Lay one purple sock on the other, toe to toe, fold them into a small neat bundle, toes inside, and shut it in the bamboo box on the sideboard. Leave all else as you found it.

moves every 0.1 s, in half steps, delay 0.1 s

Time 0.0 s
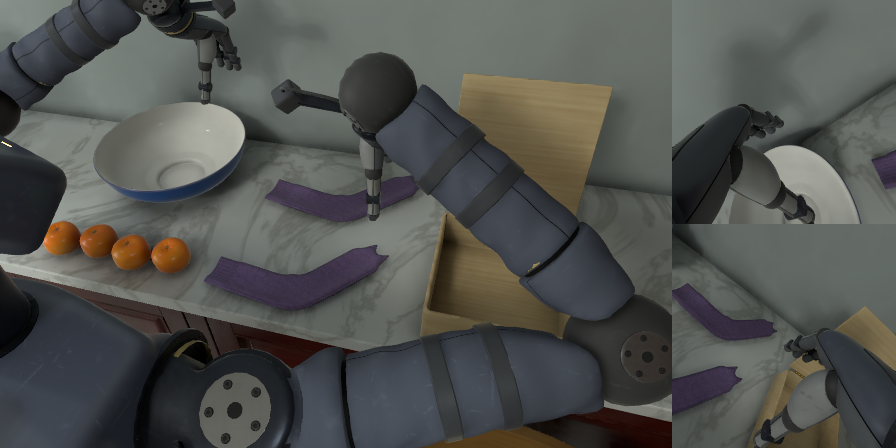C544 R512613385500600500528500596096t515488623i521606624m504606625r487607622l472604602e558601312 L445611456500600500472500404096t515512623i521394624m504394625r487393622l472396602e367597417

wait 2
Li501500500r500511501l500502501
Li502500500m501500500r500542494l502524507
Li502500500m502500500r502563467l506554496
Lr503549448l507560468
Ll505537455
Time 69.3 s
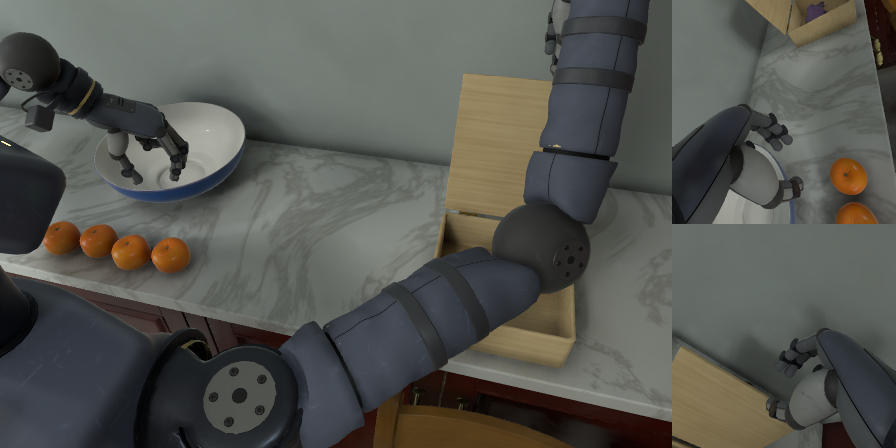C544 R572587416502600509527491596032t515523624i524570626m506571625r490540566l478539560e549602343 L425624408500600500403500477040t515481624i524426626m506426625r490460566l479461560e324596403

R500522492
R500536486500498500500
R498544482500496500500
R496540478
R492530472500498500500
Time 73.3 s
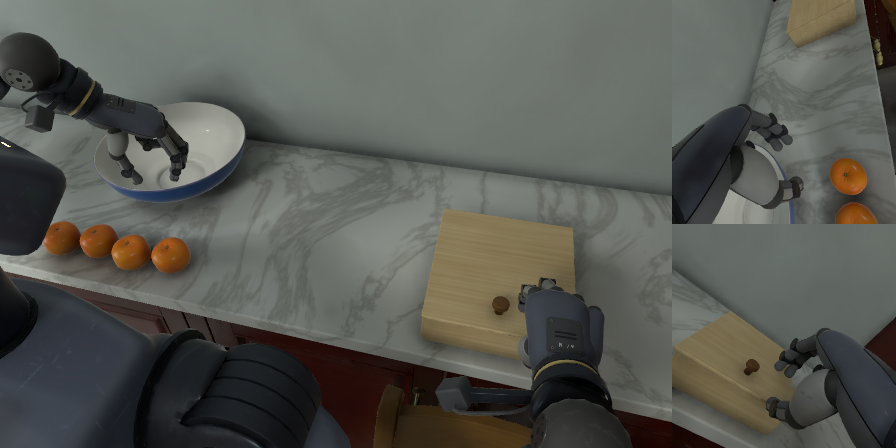C544 R554633340512588546522452585032t515523624i524571626m506571625r490540566l478539560e525676279 L425624408500600500403500477040t515481624i524426626m506426625r490460566l479461560e324595403

R498464506478500506500e551412461
R498482504490500502500e522458484
R500494500
hold
hold
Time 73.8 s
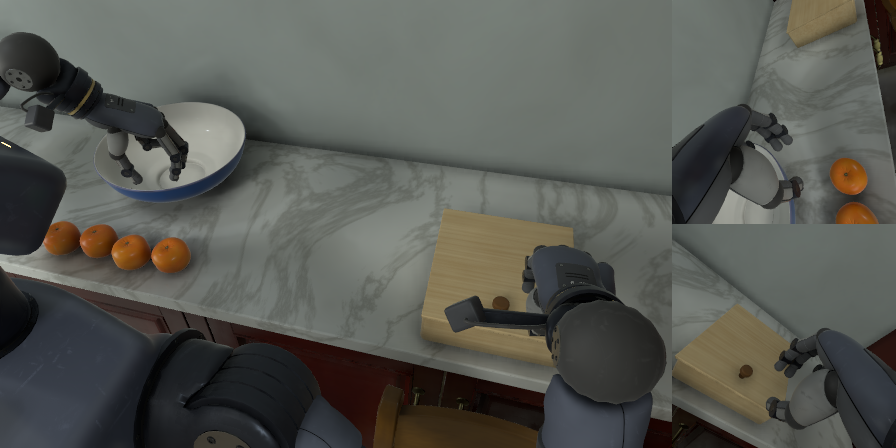C544 R553625341508596528524471593032t515523624i524571626m506571625r490540566l478539560e539656269 L425624408500600500403500477040t515481624i524426626m506426625r490460566l479461560e324595403

hold
hold
hold
hold
hold
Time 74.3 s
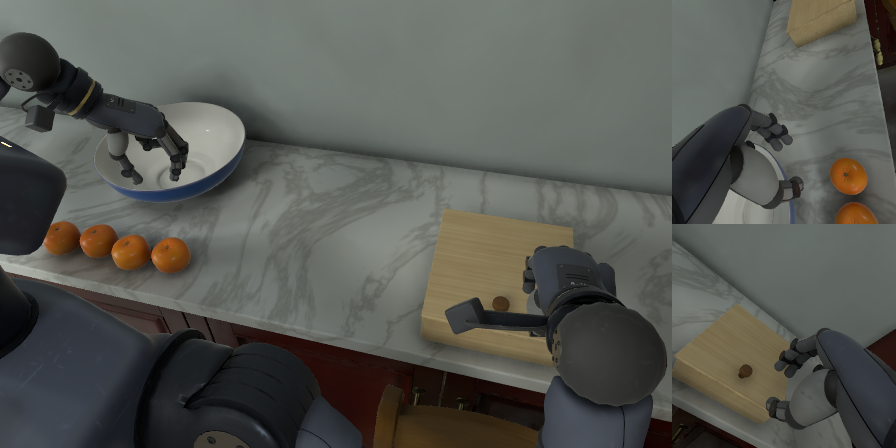C544 R553625341508596529524470592032t515523624i524571626m506571625r490540566l478539560e539656269 L425624408500600500403500477040t515481624i524426626m506426625r490460566l479461560e324595403

hold
hold
hold
hold
hold
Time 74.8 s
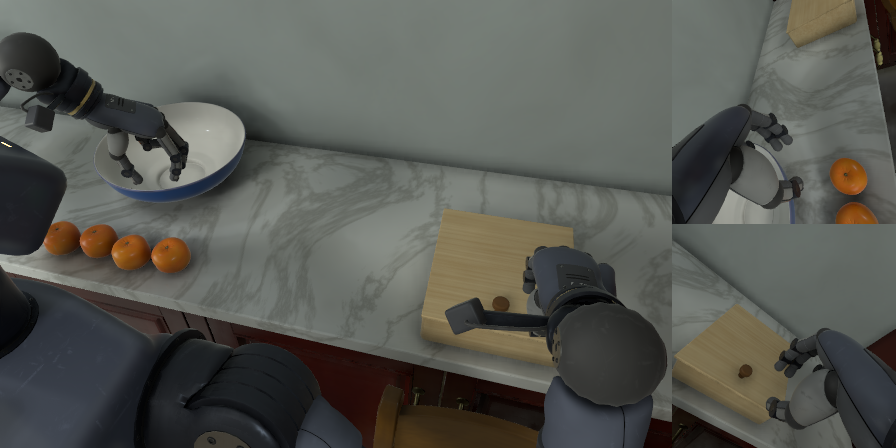C544 R553625341508596529524470592032t515523624i524571626m506571625r490540566l478539560e539656269 L425624408500600500403500477040t515481624i524426626m506426625r490460566l479461560e324595403

done
